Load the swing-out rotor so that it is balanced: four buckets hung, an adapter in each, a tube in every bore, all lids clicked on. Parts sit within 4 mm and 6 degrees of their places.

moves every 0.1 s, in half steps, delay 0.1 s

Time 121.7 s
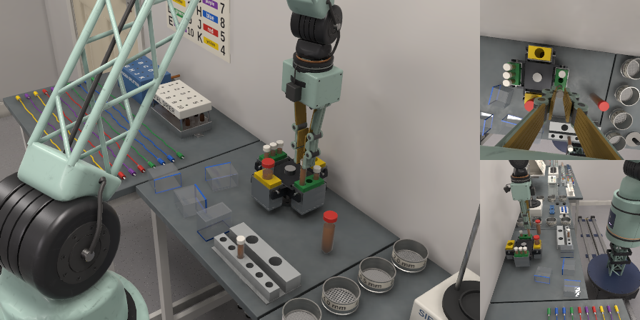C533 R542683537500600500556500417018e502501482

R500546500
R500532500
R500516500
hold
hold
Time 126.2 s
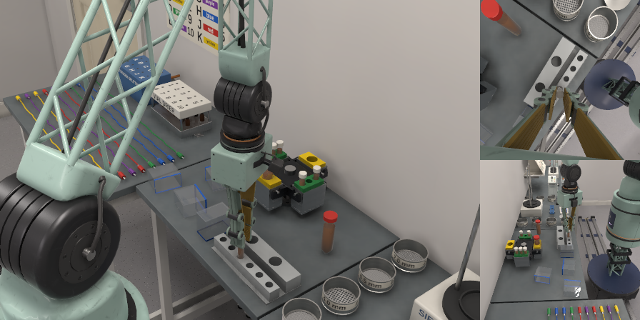C533 R503702488500600500450499414018e499500483

R499408502
R504398505500496500500
R517400519497488501500
R532408536497478501500
R549430557499466502500
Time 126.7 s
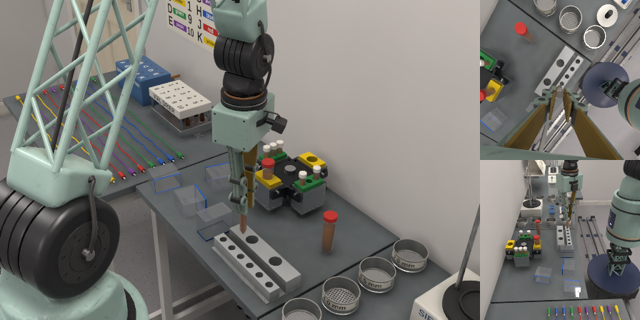C533 R505678491500600500455500411018e486482463

R560444570499458502500
R567458576500454500500
R568464579501452498500
R570464580504452497500
R570464580504452497500
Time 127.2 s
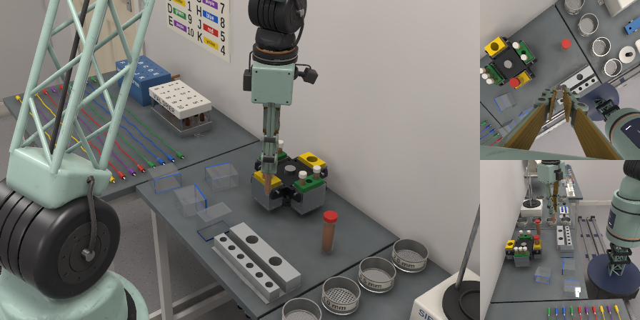C533 R520664509499600498492498400018e484480459

R568464579503452499500
R567466581503452499500
R567466581504452497500
R566472578504452497500
R562504573504454497500
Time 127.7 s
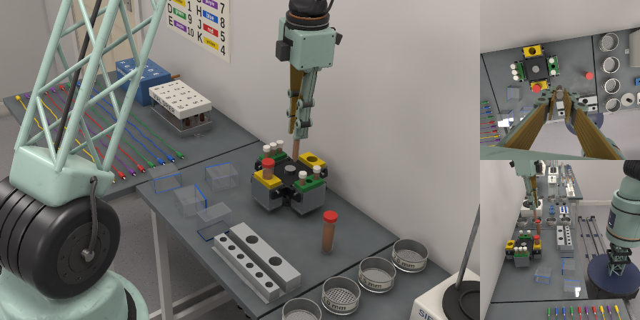C533 R537655529499600498535499406018e489484464

R555540565504462497500
R535580540504476497500
R516596516
R503594502
R498576499
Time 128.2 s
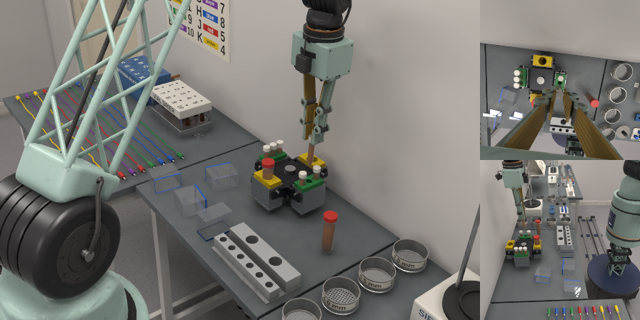C533 R547669541499600499556499417018e500496477

R498544499
hold
hold
hold
R502510501
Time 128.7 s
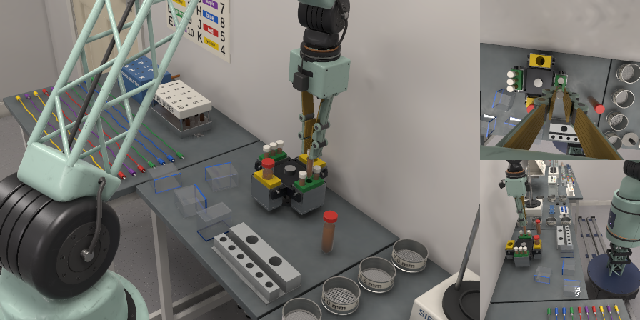C533 R547677540500600500555500417018e502500481

R503518502499498502500
R503528502
R502532501
R500542500
R498548499
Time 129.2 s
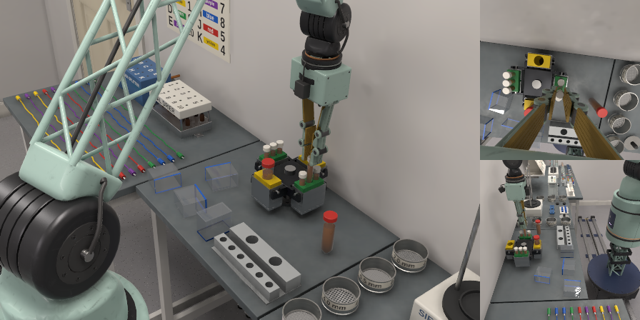C533 R547683541499600499556500417018e505504484

R498544499
R500532500
R500514500
hold
R500500500
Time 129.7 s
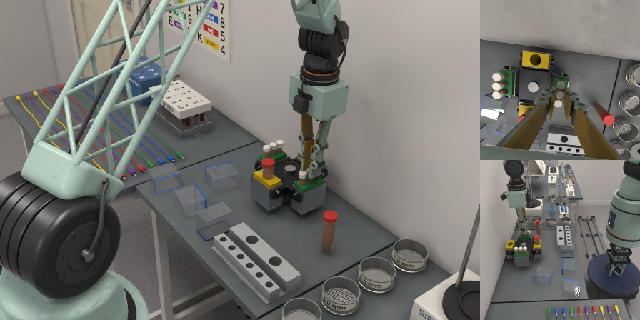C533 R547691541499600500556500417018e508509488

hold
R500500500500500500512
hold
R500500500
hold
R500494500500502500500
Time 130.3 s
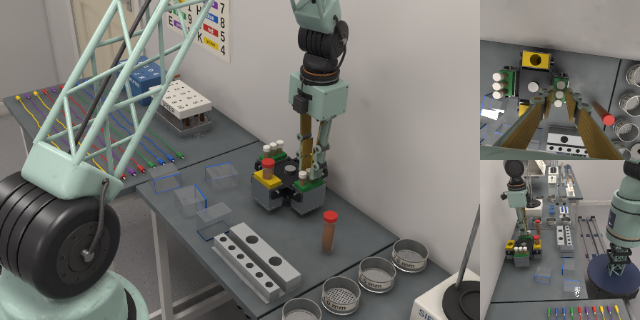C533 R547691541500600500556500417030e508509488

R501466494500506500500
R503440483501516503500
R507448463500536504500
R511478442501556507515
R514502434500566509500
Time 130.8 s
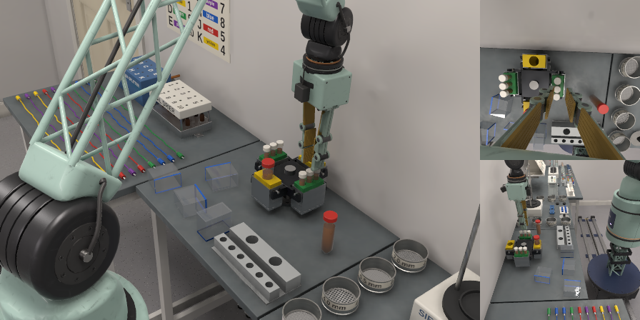C533 R548682537499600500545501411030e506503482

R514506430500568509500
R513508432500566509500
R513508432500566509500
R513506432500566509500
R513506432500566509500
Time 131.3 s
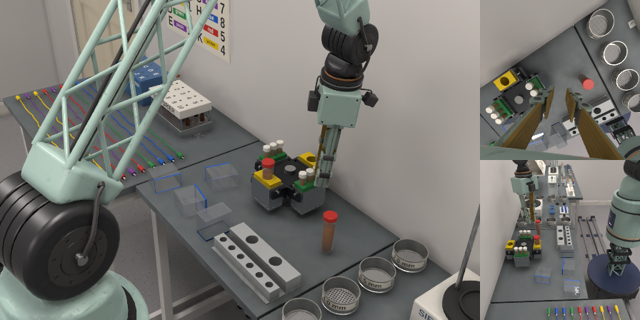C533 R551683520492600505486503401035e513500471

R513506432500566509500
R512508433498564508500
R509524448499552506500
R506534464498536503500
R503528481496518503500
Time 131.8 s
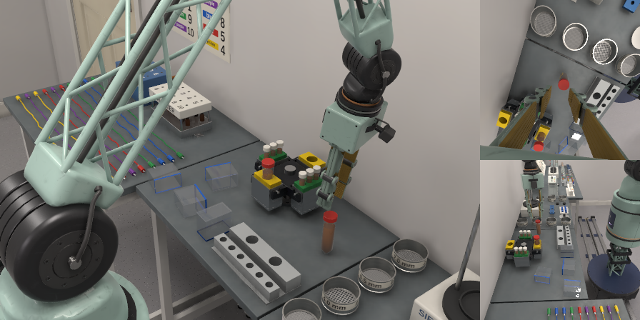C533 R555686503489599511434501425045e521498460

hold
hold
R500500500
R500502500
R500512500
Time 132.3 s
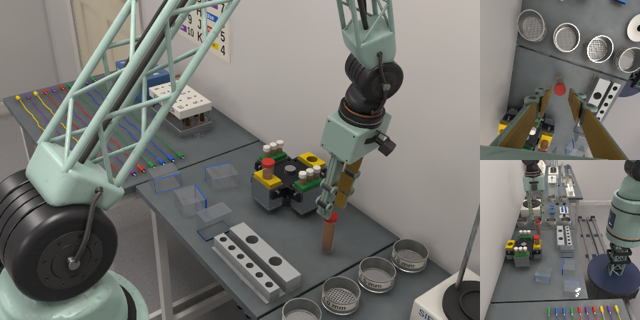C533 R555690501489599511428500430045e524500460

R500522500501498498500
R500532500
R500530500501500498479
R500520500
R500506500500500500500
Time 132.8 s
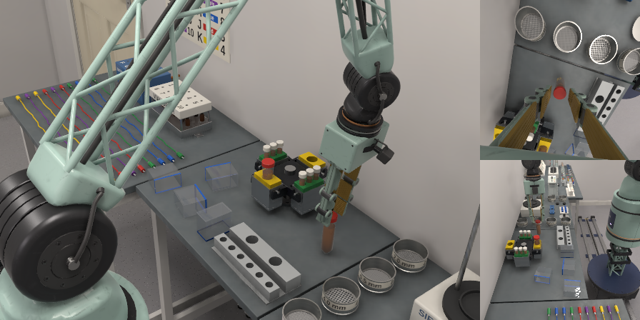C533 R555695501490599511429500430045e527504462

hold
hold
hold
R500496500
R500468500
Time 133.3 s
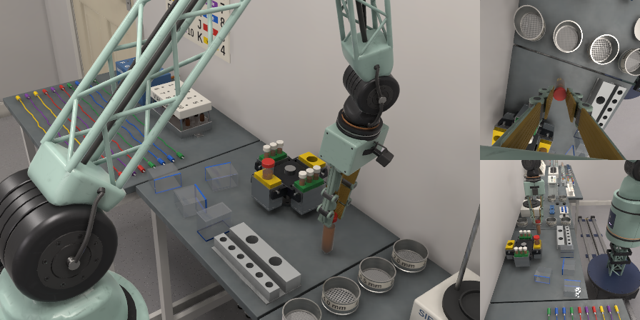C533 R555696501490599511429500430031e527504463

R499434502500500500490
R497404501
R501396507500504500500
R499400527499518502500
R497410551499532502500
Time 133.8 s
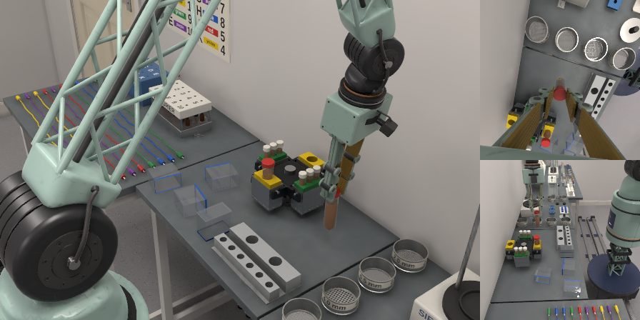C533 R555676502491599512427501432031e516493455

R497434576499546502500
R495456591502558501500
R496474598502562501500
R495478596502560501500
R495478591504558500500
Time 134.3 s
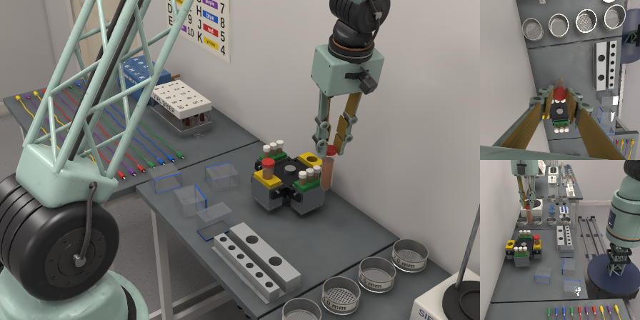C533 R554662522496599513404500471031e504487458

R494480588504556500500
R495480587505556498500
R497482588503556499500
R494482586503556499500
R494484586503556499500
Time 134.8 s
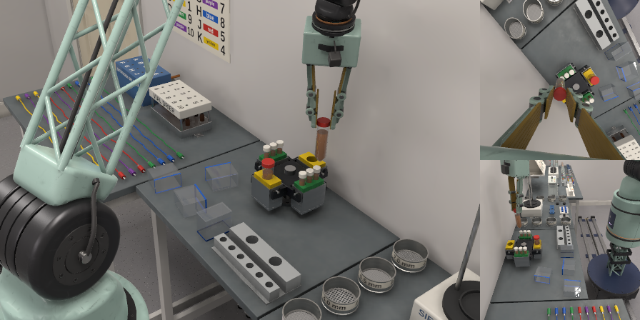C533 R553657545503599514403500522031e498489467

R495490584503554499500
R497516580503550499500
R498552570503544499500
R498572545504530497500
R499570518
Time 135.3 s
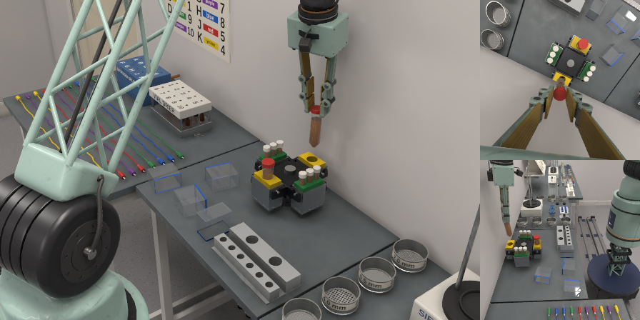C533 R551662565509599510422501562031e495497481

R497544501
R499518497
hold
hold
R501502498499500502500
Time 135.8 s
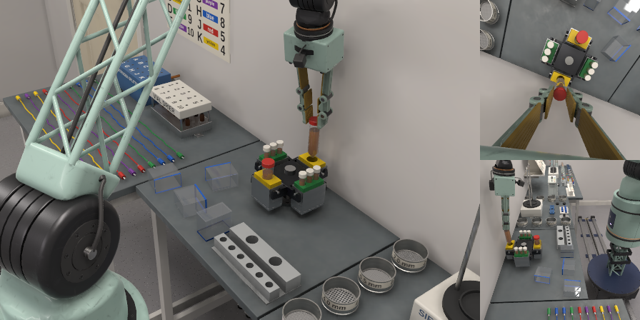C533 R551669566511599512423500564031e497501486

hold
R500504500
R500512500
R500526500500502500500
R500540500
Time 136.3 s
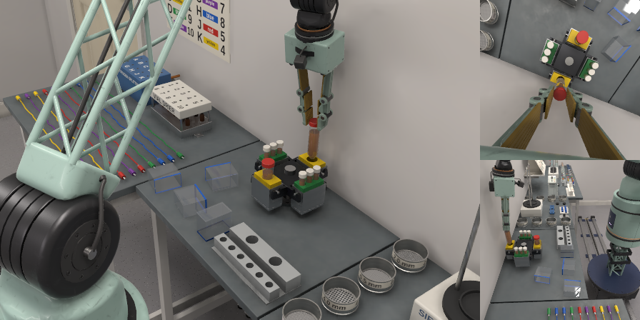C533 R551671566510599512423500564031e498502487

R500552500
R500558500
R500558500
R500548500
R500532500
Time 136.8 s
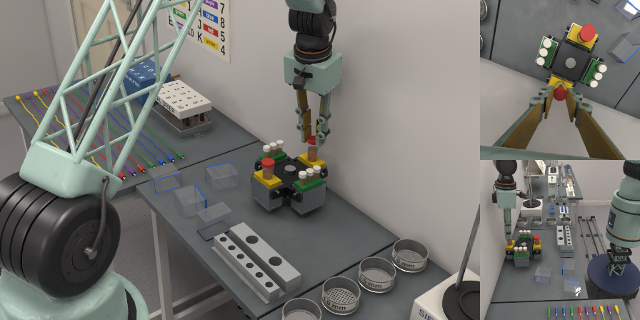C533 R551685566510599512424500565031e502509493

hold
R500502500
hold
hold
R500500500500500500512
hold
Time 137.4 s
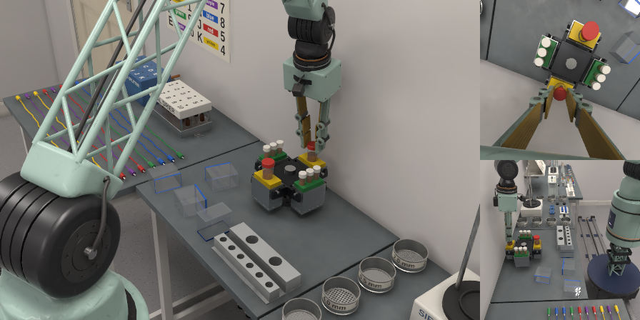C533 R551688566510599512424500565031e503511495

hold
hold
R496486500500498500500
R488458500497496501500
R464446503490490501500
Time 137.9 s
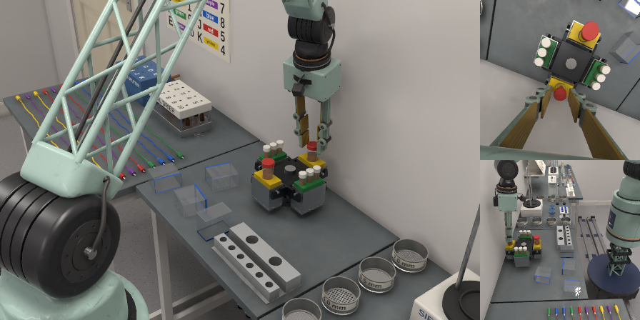C533 R551687566510599512424500565043e503511494

R427470508478478502500
R399504513470470504540
R389518514468468505540
R390518512468468505540
R388520513468466505537
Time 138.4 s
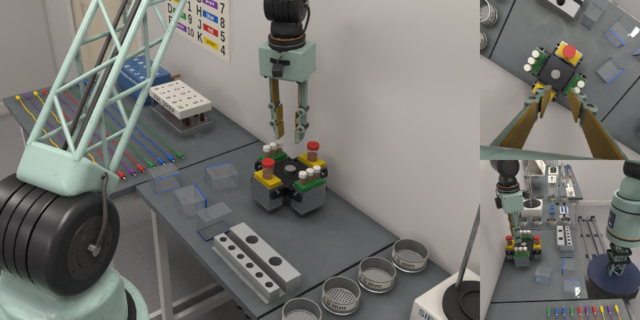C533 R532681568507600496413508548051e491510500

R388520513468466505500
R387520510468468505500
R389520511469468506500
R390518512469468506500
R390518512469468506500
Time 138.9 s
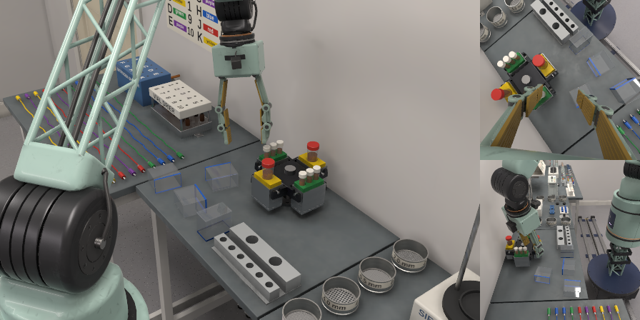C533 R504686570510595472403515517088e473520516

R390520512469468506500
R390520512468468505500
R392518513468468505500
R390520512469470506500
R391520511469470506500
